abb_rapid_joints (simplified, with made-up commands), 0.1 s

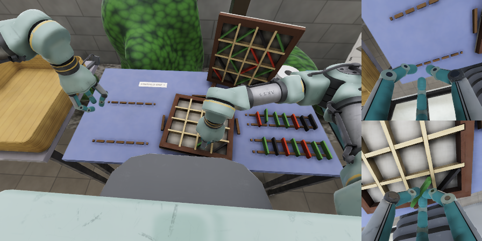R joints 80 26 -102 126 -139 98 35, 356 -72 56, 3 2 -100, -80 -60 -3, 2, tips 0 -11 147, 5 6 145, -5 6 145. L joints 98 65 -98 119 -121 106 -58, 414 328 175, 0 0 -100, 21 -98 0, 21, tips 0 18 147, 17 -9 147, -16 -9 147. Torso joints 378. Base. Camera 95 7 599, 54 4 -84, 7 -100 0
T_ROB_R: MoveAbsJ [80.3,26.3,-101.8,126.4,-138.6,98.3,35.3], v10, fine, tool0;
T_ROB_R: g_MoveTo 1.6;
T_ROB_R: Set_thumb [0.0,-11.2,146.6];
T_ROB_R: Set_index [4.7,5.7,145.4];
T_ROB_R: Set_middle [-5.4,5.6,144.8];
T_ROB_L: MoveAbsJ [98.2,64.7,-98.2,118.8,-120.8,106.0,-57.7], v10, fine, tool0;
T_ROB_L: g_MoveTo 20.9;
T_ROB_L: Set_thumb [0.0,18.1,147.0];
T_ROB_L: Set_index [16.7,-9.2,147.2];
T_ROB_L: Set_middle [-15.8,-9.1,146.5];
Set_torso [377.9];
Set_base [0.0,0.0,0.0];

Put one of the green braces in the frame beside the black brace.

T_ROB_R: MoveAbsJ [79.3,26.7,-102.4,126.4,-140.1,97.4,35.6], v50, fine, tool0;
T_ROB_R: g_MoveTo 30.0;
T_ROB_R: Set_thumb [0.0,16.6,128.2];
T_ROB_R: Set_index [-23.5,-14.1,118.3];
T_ROB_R: Set_middle [22.0,-13.1,119.7];
T_ROB_L: g_MoveTo 20.5;
T_ROB_L: Set_index [16.3,-9.1,147.0];
T_ROB_L: Set_middle [-16.1,-9.1,146.6];
